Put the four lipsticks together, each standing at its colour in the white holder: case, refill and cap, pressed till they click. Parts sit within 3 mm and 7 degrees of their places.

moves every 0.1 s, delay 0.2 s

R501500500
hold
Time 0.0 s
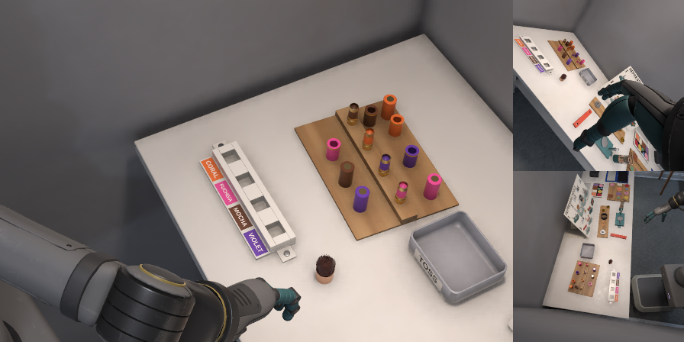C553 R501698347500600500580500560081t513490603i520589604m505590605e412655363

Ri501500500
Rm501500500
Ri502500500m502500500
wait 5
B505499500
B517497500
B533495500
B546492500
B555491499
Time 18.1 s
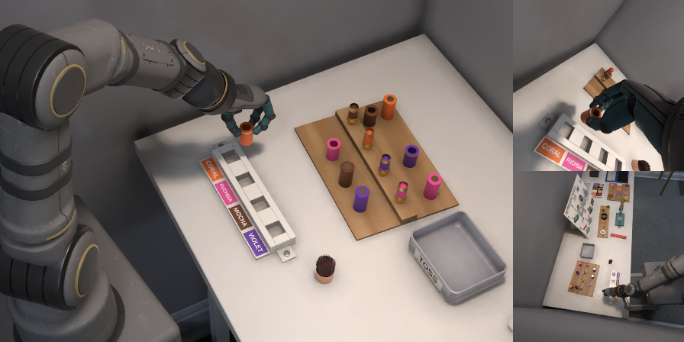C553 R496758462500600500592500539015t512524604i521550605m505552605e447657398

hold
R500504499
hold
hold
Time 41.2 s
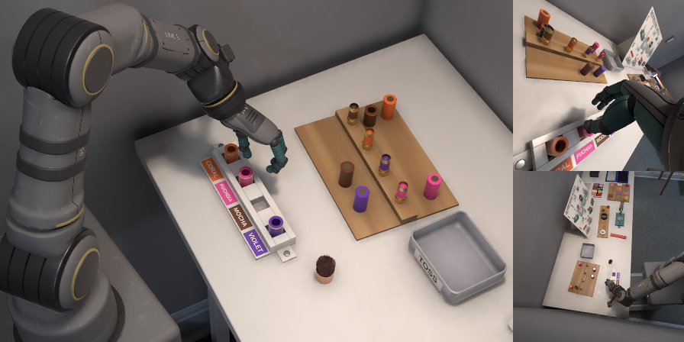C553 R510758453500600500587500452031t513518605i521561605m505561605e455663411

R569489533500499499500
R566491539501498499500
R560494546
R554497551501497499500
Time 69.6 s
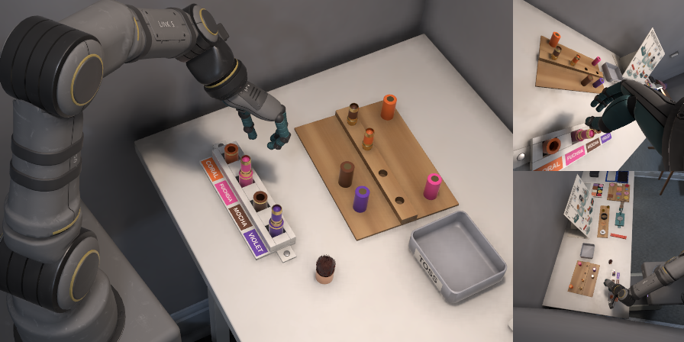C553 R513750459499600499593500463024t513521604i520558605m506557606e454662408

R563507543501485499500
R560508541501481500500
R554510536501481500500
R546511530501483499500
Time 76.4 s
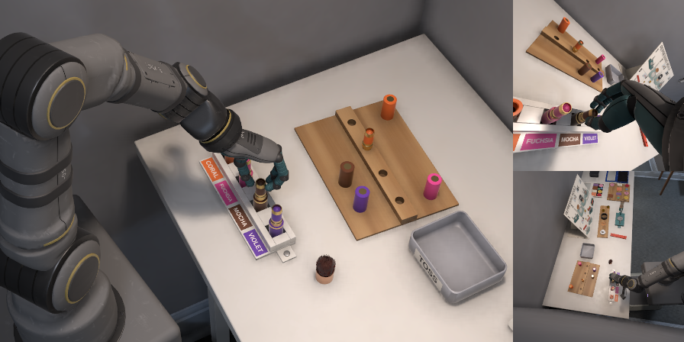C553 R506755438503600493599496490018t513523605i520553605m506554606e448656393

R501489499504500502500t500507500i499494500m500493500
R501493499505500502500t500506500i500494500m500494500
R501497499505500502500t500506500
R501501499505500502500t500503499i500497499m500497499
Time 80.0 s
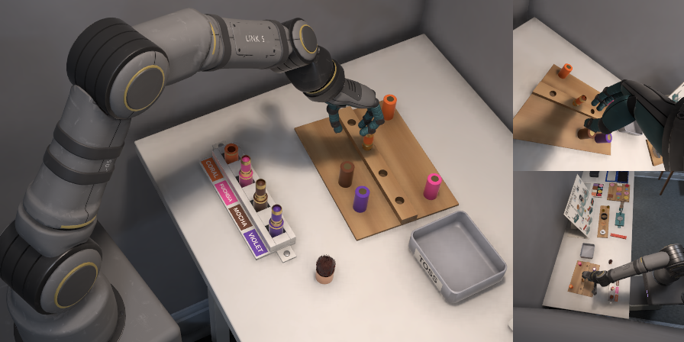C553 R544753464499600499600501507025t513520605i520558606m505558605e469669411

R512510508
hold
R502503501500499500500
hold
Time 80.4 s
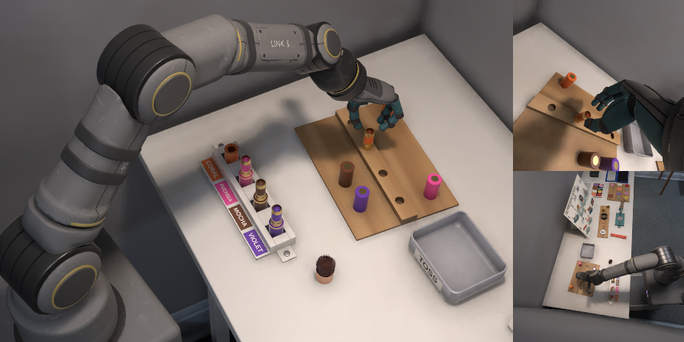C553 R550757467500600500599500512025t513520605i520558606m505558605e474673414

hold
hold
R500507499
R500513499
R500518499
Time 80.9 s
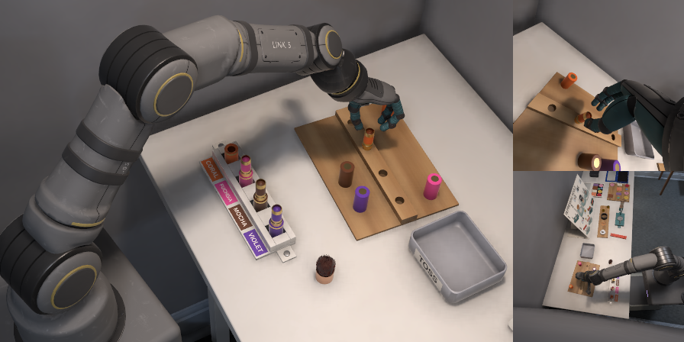C553 R550757467500600500599500513025t513520605i520558606m505558605e474673414

R500518499t500504500i500496500m500497500
R500515499t500506500i500494500m500495500
R500510500t500506500i500494500m500495500
Rt500505500i500494500m500495500
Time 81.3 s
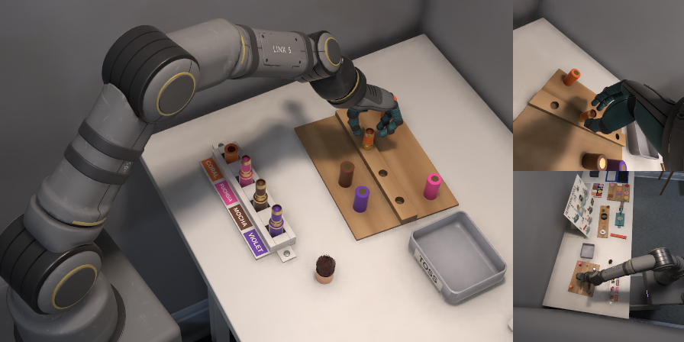C553 R550762467500600500599500513023t513522605i520556606m505557605e475675416

Rt500505500i500494500m500495500
Rt500505500i500494500m500495500
Rt500500499i500495500m500497500
Rt500505499i499497499m500498499
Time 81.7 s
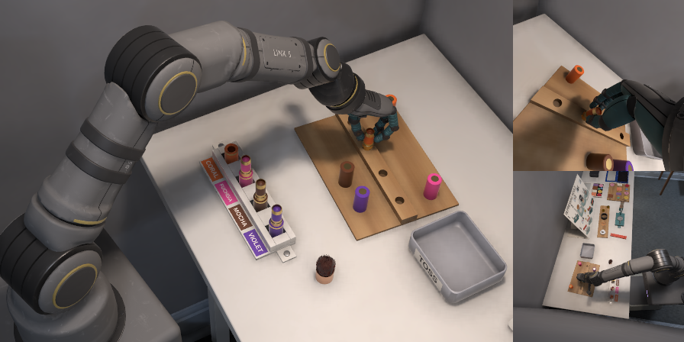C553 R550764467500600500599500513011t513527605i520550606m505552606e475676416

R500499499t501509497i499496498m500497498
R500492499t501514496i498496498m500496498
R499482499t501511496m500497498e499493490
R492469499t501511497i499495498m500495498
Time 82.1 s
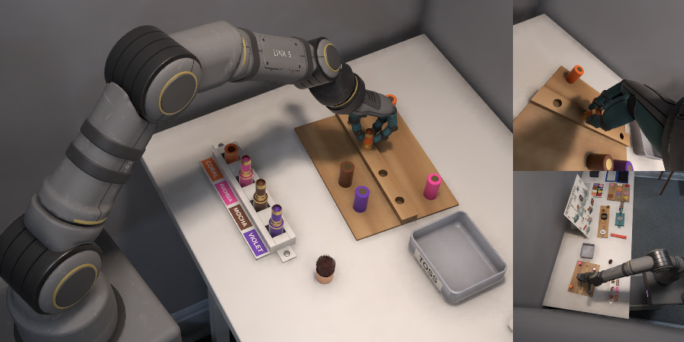C553 R550764467500600500599500513009t513528605i520548606m506551605e475675416

R482460498t501510497i499494498
R465460496
R449468494
R436479493
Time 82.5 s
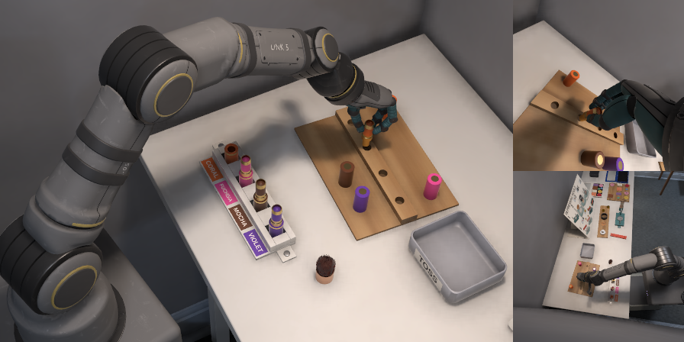C553 R546754467500600500599500513008t513529604i520548606m506551605e471670411

R429489492t501512497m499494498
R425495491500498501500
R424499491500497501500
R426501491500496501500t501511496
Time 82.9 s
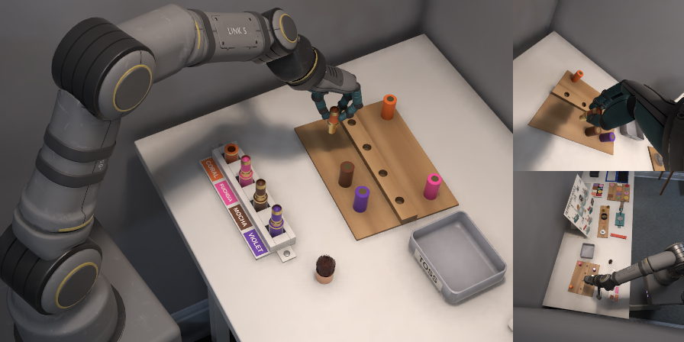C553 R529749465500600500599500513008t513529605i520548606m505551605e459662405

R429503491500496500500
R437506492500496500500
R446509493
R463513495499498501500
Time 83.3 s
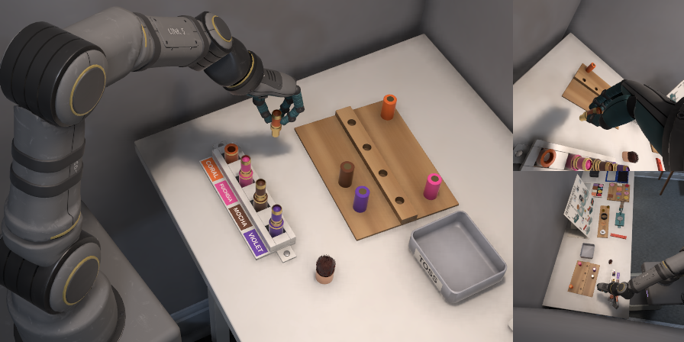C553 R507749463500600500599500517008t513529604i520548606m505551606e450658397

R477515497
R489512499499499501500
R496508499
hold
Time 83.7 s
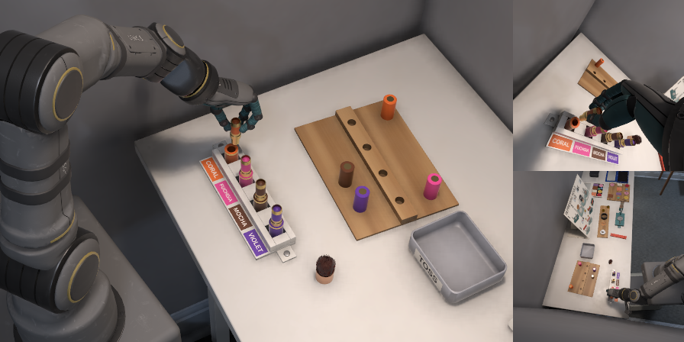C553 R495753461500600500598500519008t513529604i520548606m505551606e448657396

hold
hold
hold
R501501501
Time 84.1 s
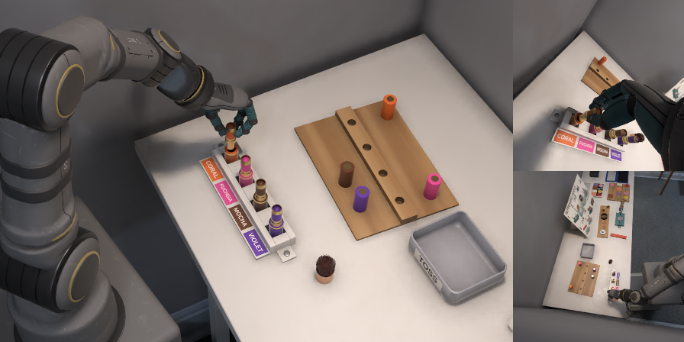C553 R494754461500600500598500519008t513529604i520548606m505551606e448657397

R502502501
R502504501
R502504501
R502505500
R501506500
R500508500
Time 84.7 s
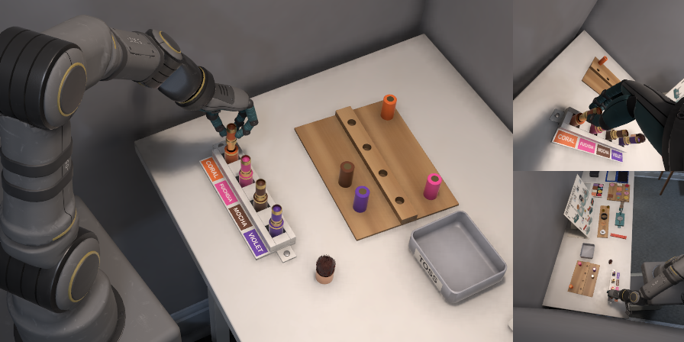C553 R494755462500600500598500519008t513529604i520548606m505551606e448657398

R500509500
R500509500
R500508500
hold
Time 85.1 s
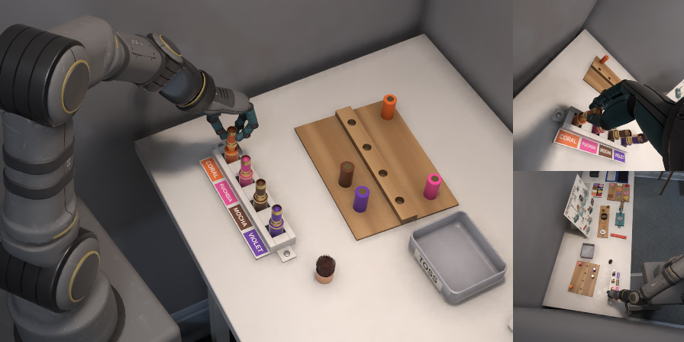C553 R494757462500600500598500519008t513529604i520548606m505551606e449658400

hold
hold
hold
hold
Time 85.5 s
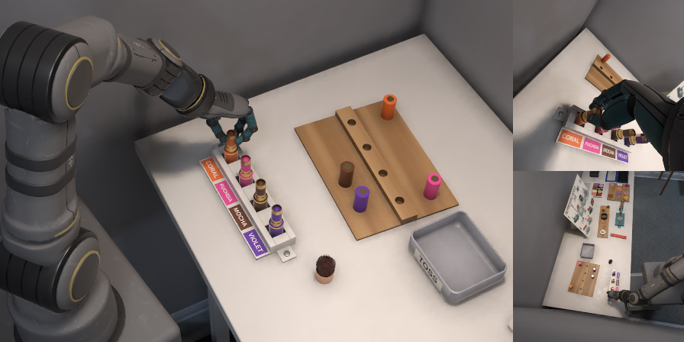C553 R494759462500600500598500519008t513529604i520548606m505551606e449658400

hold
Rt500508498i499495498m500495498
Rt500503499i500498499m500498499
R501499499t500499500i500501500m500501500
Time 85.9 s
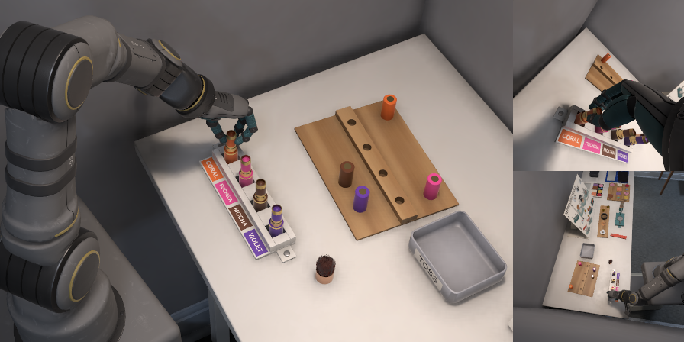C553 R494759462500600500598500519008t513529604i520548606m505551606e449658400

R501498499t500499500i500502500m500502500
R501494499t500499500i500502500m500502500
R501490500t500498500i500503500m500503500
R501484500t500494500i500507500m500505500
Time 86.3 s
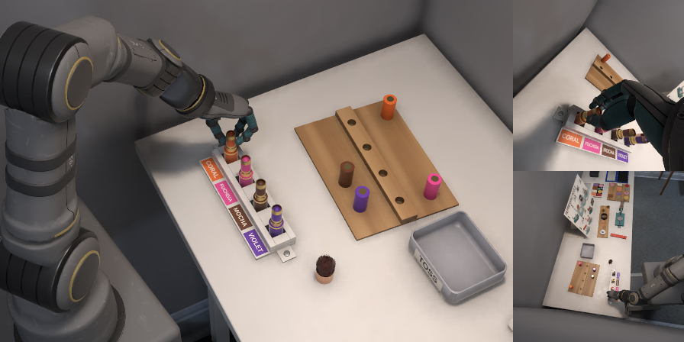C553 R494759462500600500598500519012t513527605i521550606m505552606e449658400

R501481500t500504500i499497500m500496500
R501481500t500506500i499493500
R501485499i500493500
R501489499t500506499i500492499m500494499
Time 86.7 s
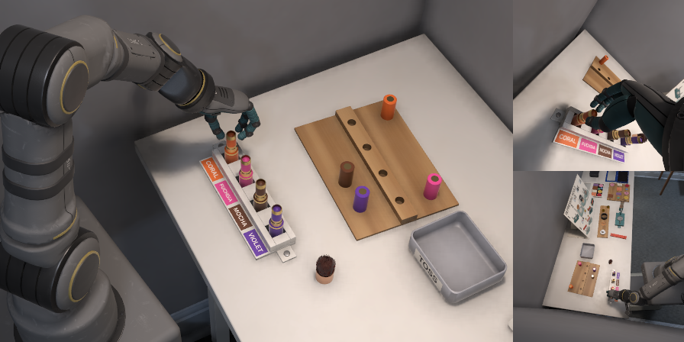C553 R494754462500600500598500519011t513527605i520550606m505552606e448657397

R501493499t500506499i500494499m500494499
Rt500505500
R501500499m500495500
R501503499t500501500m501500500
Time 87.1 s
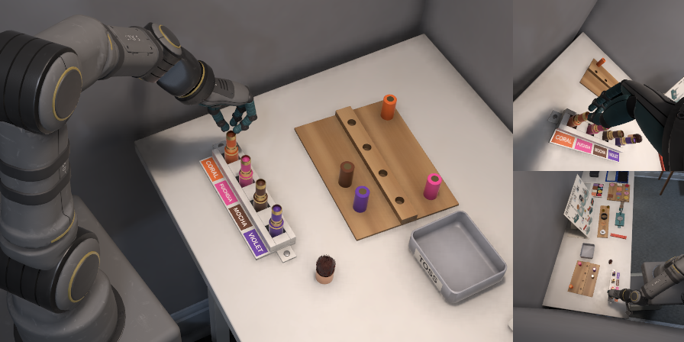C553 R494751461500600500598500519000t513534604i520543605m505545605e447657395

R501506500t500505498i499496499m500498499
R501508500t501509496i498495498m500496498
R501509500501500500500t501511496i498494498m499494498
R501511500t501503499i499498499m500498500
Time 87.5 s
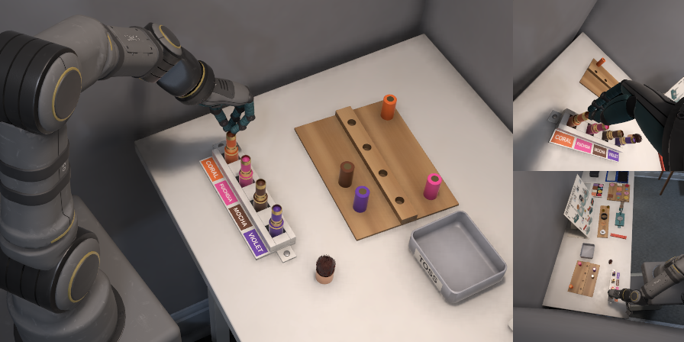C553 R494752461500600500598500519000t513536604i520542605m506543605e447657396

R501512499
R500511499
R500512499t501505499i499497499m500499499
R501513499t501506498i499495498m500498499
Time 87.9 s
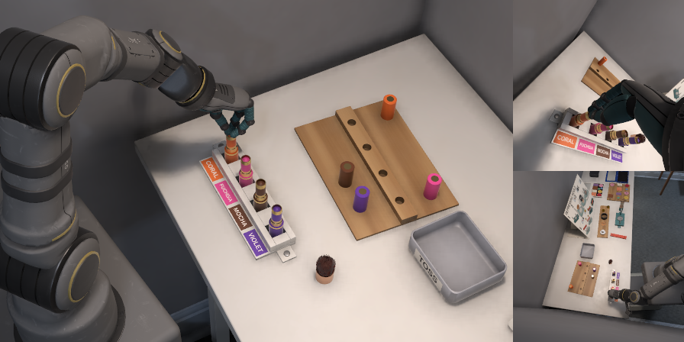C553 R494754462500600501598500519000t513536604i520542605m505542605e448657397

R501514499
hold
hold
hold
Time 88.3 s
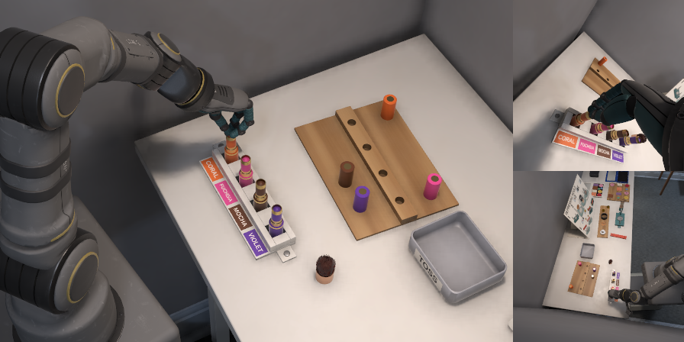C553 R494755461500600501598500520000t513537604i520542605m506543604e448657398

hold
R501506500t501506498m499497499
R502498500
R504491499t501501499i499501500m500502500
R509485498499501500500t501490501i501510501m500511501
R522483495500502500500t500482501i501518501m500517501
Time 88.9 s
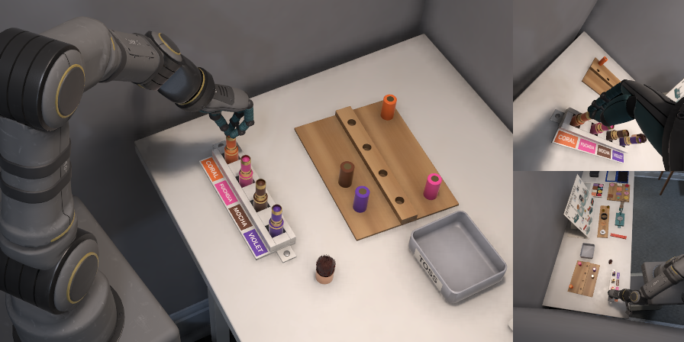C553 R494755462500600501598500519000t512537604i520541605m505542605e448657397

R537486491500504500500t500482501i500517500m500516501
R552493488500506500500m500510500
R562498487500507500500t500495500
R566502486500506500500
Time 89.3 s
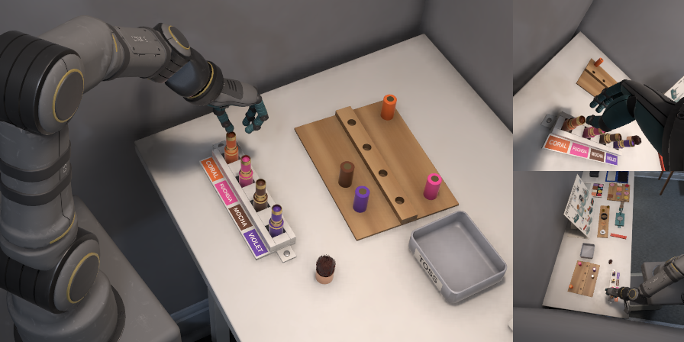C553 R501750460500600500599500517025t513521605i521558606m505559606e449657396

R568505485
R567507485
R563508485500501499500
R556510487
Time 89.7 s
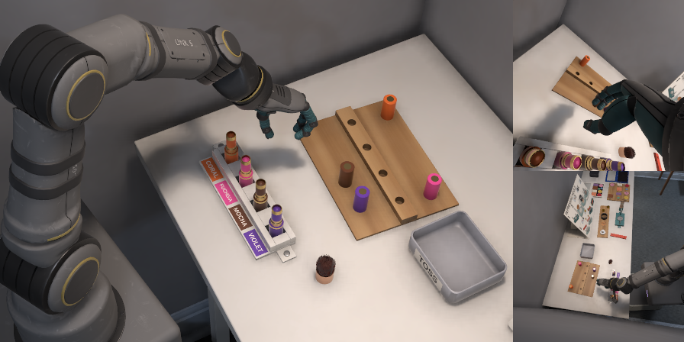C553 R520751456499600500599501511031t513518605i520561605m505561605e456659400

R546511489
R533513492
R521513495
R512510497
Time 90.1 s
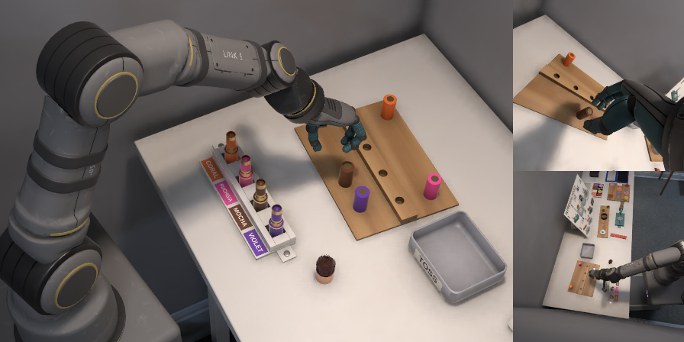C553 R537754452500600500599500511031t513518605i520561605m505561605e463663404

hold
hold
hold
hold
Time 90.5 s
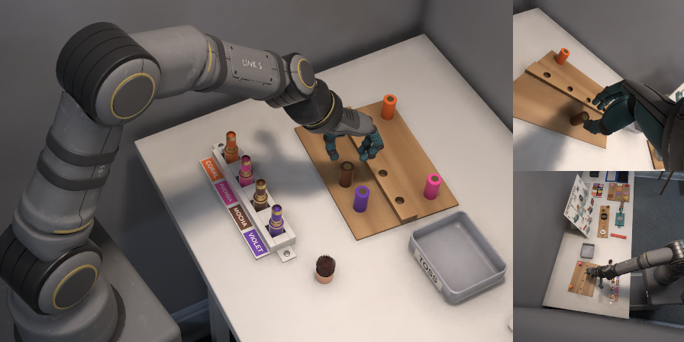C553 R540757451500600500599500511031t513518605i520561605m505561605e465664405

R500506500
R500512500
R500518500
R500521500
R500521500
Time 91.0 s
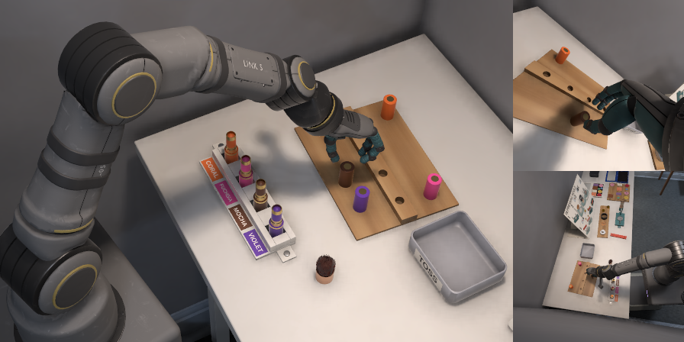C553 R540759452500600500599500511031t513518605i520561605m505561605e466665407

R500517500t500504500i500497500m500497500
R500513500t500506500i500495500m500495500
R500508500i500495500m500495500
Rt500505500i500494500m500495500
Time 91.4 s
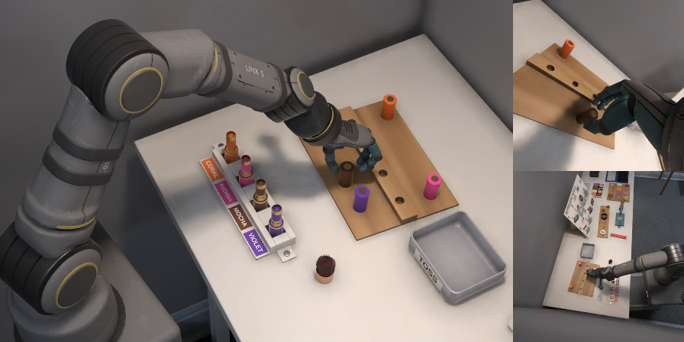C553 R540765452500600500599500511026t513521605i520559605m505559605e467667410

Rt500504500i500494500m500495500
Rt500504500i500494500m500495500
Rt500501500i500499500m500499500
Rt500506498i499498499m500498499
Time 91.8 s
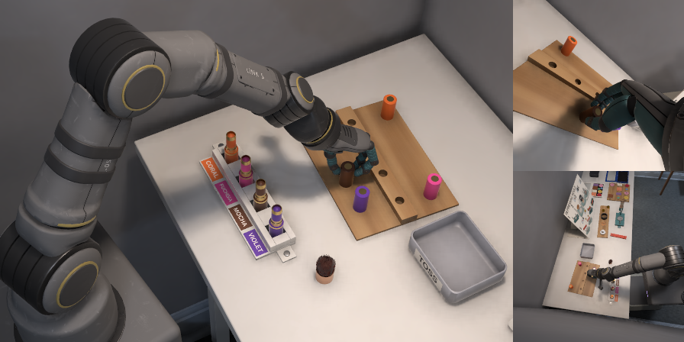C553 R540766452500600500599500511018t513524605i520553606m505555606e467668411

R501499500t501511497i499497498m500497498
R500492499t501513496i499495498m500495498
R497482498t501511497
R486470494t501511497i499494499m500494498
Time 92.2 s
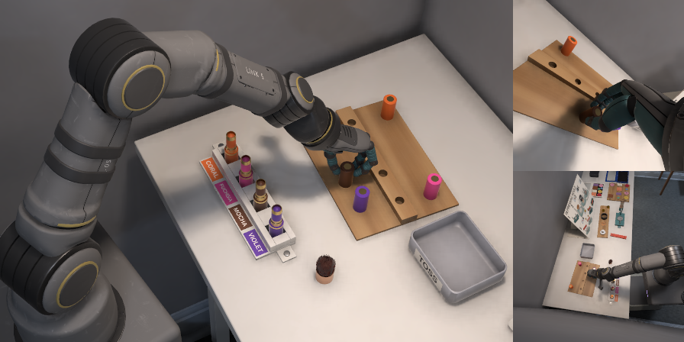C553 R540766452500600500599500511017t513525605i520553605m505554605e467667410

R473462489
R458460483
R446461479500501500500
R439466475500503501500
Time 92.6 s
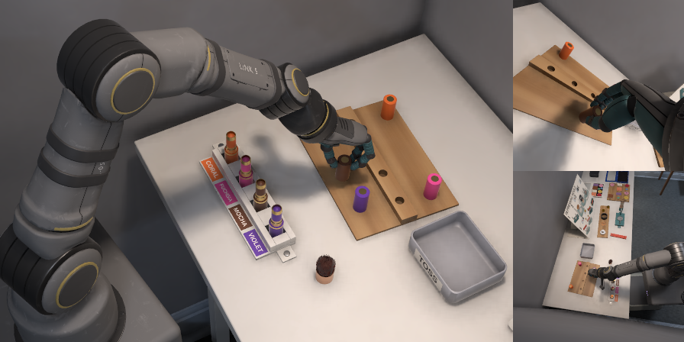C553 R536758450500600500599500511016t513525604i520553606m506554605e461662403

R437471475500505501500
R441479475500505501500
R448486478499505501500
R462497484
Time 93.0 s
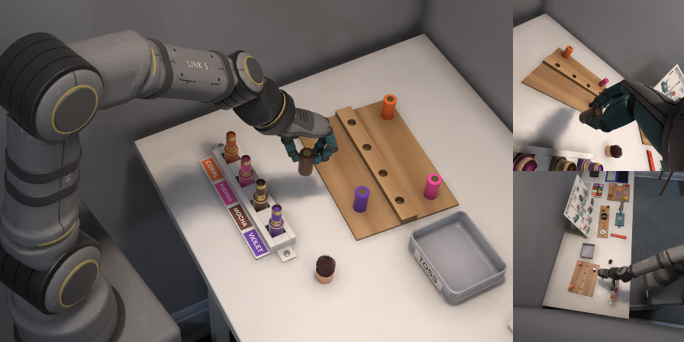C553 R516747442500600501600500507016t513525604i520553606m506554605e447656388

R476505490499503501500
R488508495
hold
hold
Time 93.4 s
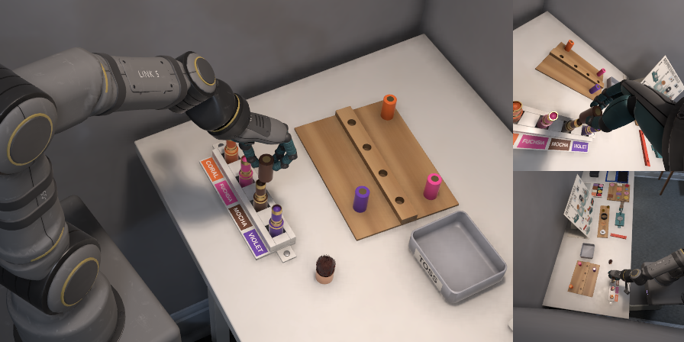C553 R506746438500600500600500504016t513525604i520553606m506554605e442655382

hold
hold
R502501501
R503503502
R503504502
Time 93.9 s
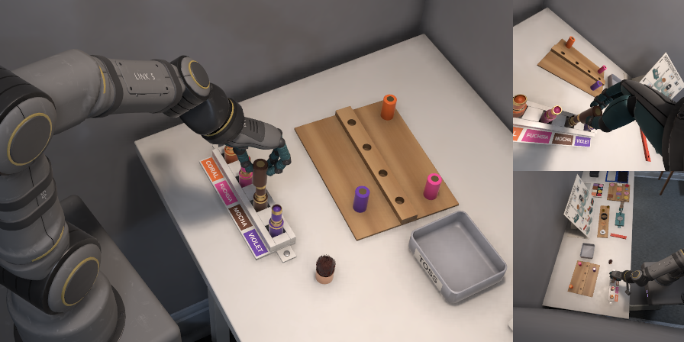C553 R506747438500600500600500504016t513525604i520553606m506554605e442655382

R503505501
R502505500
R501506500
R500510500
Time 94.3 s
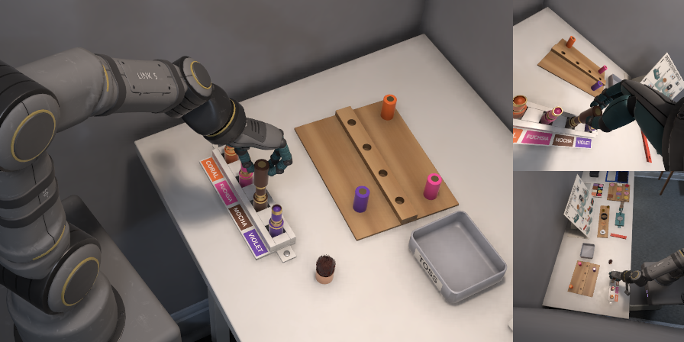C553 R506749439500600500600500504016t513525604i520553606m506554605e443655384

R500514500
R500517500
R501519500
R501517499
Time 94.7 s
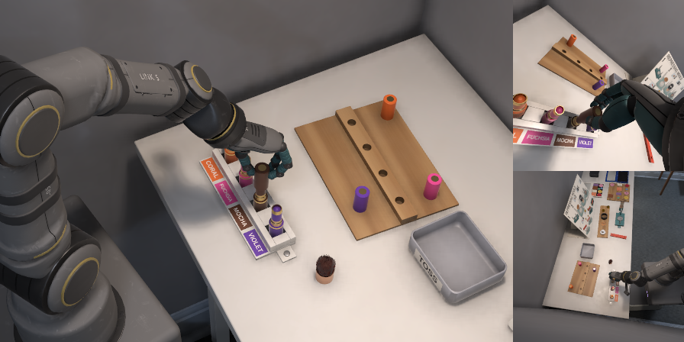C553 R506751439500600500600500504016t513525604i520553606m506554605e445655386

R500515499
hold
hold
R501502500
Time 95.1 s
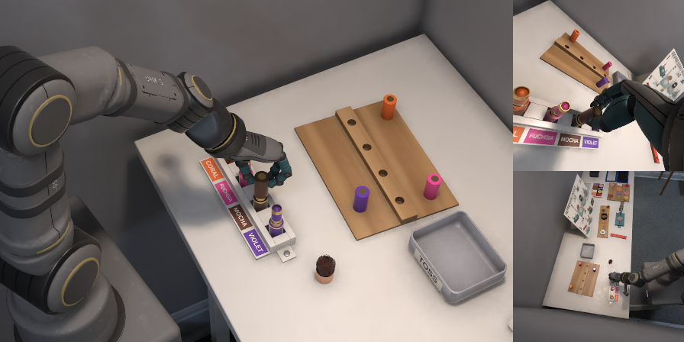C553 R506757438500600500600500504016t513525604i520553606m506554605e447656389

hold
hold
hold
R501500500t500506499i500497499m500497499
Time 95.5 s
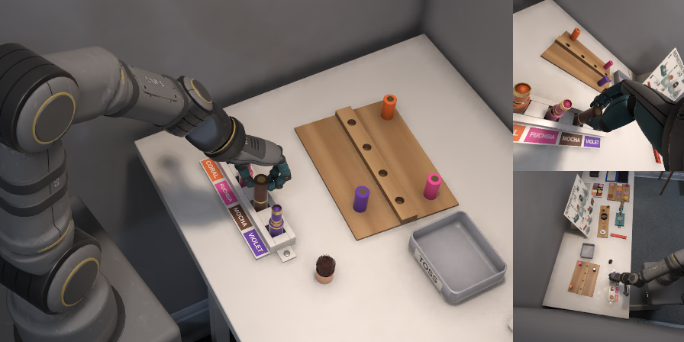C553 R506757438500600500600500504016t513525604i520553606m506554605e447656389

R501499500t500501500i500500501m500499500
Rt500499500i500501500m500501500
R501498500t500499500i500502500m500502500
R501495500t500498500i500503500m500503500
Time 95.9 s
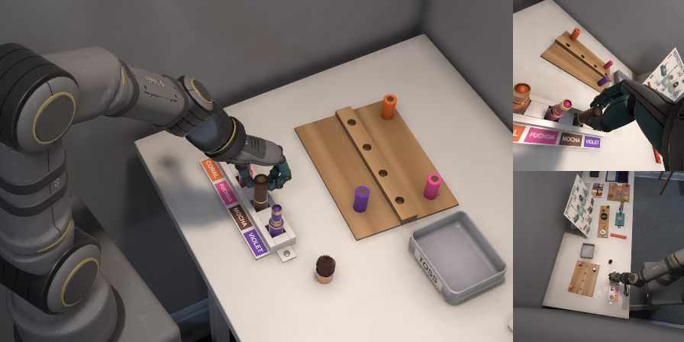C553 R506757438500600500600500504018t513524605i520553606m506554605e447656389

R501491500t500498500i500503500m500503500
R501485500t500495500i500506500m500505500
R500482500t500505500i500494499m500496500
R500482499t500507500i500492499
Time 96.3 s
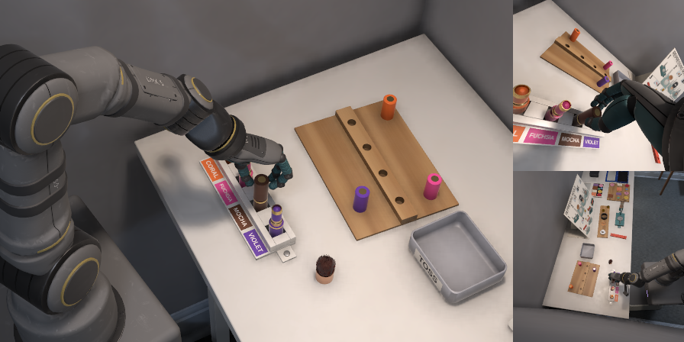C553 R506755439500600500600500504024t513521605i520557606m506558606e446656388

R500485499i500492500
R501489499t500506500i500494500m500494500
Rt500506500i500494500m500494500
Rt500506500i500493500m500494500
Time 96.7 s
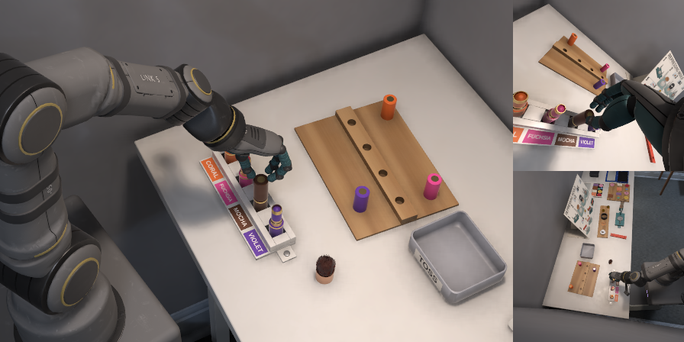C553 R506750438500600500600500504011t513528605i520550606m506553606e444655384

R501500500t500506499i500494499m500494499
R500502500t500506499m500494499
R500504500t500502499i499497499m500499499
R500504499t500505498i499497499m499499499
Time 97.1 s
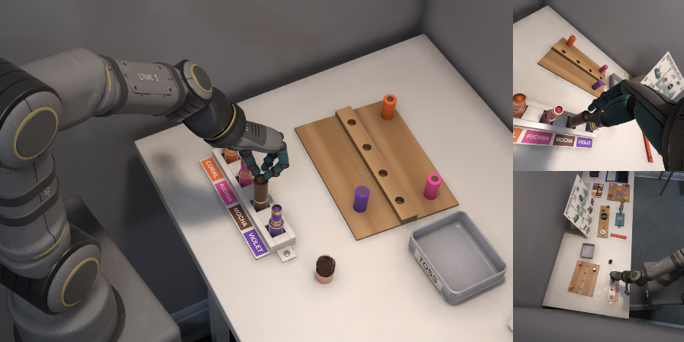C553 R506750438500600500600500504000t513533605i520543606m506546605e443655384

R501505499t501509497i498495498m499497498
R501506499t501510496i498494498m499496498
R501508500t501502499i499498499m500499500
R501510500
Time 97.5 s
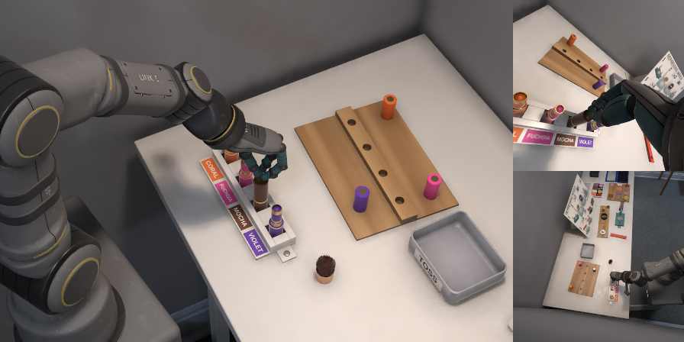C553 R506751438500600500600500504000t512537604i520542605m505544604e444655385

R501511500t501501500
R501511500
R500511499500500500500t501504499i500498500
R501513499t501508498i499496499m500497499
